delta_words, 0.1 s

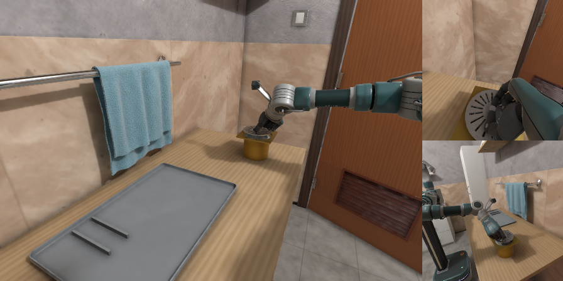R 184 311 819, -42 86 29, 54 -2 84, 3, tips 18 34 106, 18 58 109, 7 45 63, -10 42 56, -22 42 51. Base. Camera 418, 1 40 92, 100 -2 0

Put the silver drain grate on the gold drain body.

R right 3 down 7 away 1 tipaway 0 close 3t501509496i502490495m500500500r500500501l500500500 B500500500
